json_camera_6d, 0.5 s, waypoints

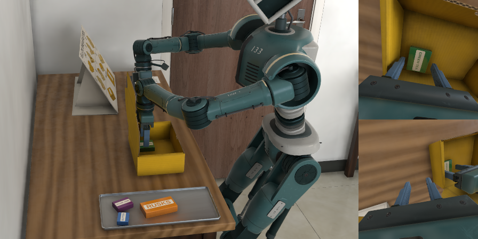R -135 -74 2006, 3 98 18, 22 17 -96, 40. L -129 70 1894, -5 89 46, 21 46 -87, 68. Base. Camera 976, 4 -89 -46
{"right": {"position": [-0.135, -0.074, 2.006], "rotation": [0.974, -0.070, 0.215, 0.224, 0.166, -0.960], "gripper": 0.040}, "left": {"position": [-0.129, 0.070, 1.894], "rotation": [0.977, -0.051, 0.205, 0.205, 0.456, -0.866], "gripper": 0.068}, "base": [0.000, 0.000, 0.000]}

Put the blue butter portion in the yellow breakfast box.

{"right": {"position": [-0.136, -0.074, 2.006], "rotation": [0.974, -0.069, 0.217, 0.226, 0.175, -0.958], "gripper": 0.040}, "left": {"position": [-0.105, 0.018, 1.822], "rotation": [0.975, -0.057, 0.217, 0.218, 0.455, -0.863], "gripper": 0.068}, "base": [0.000, 0.000, 0.000]}
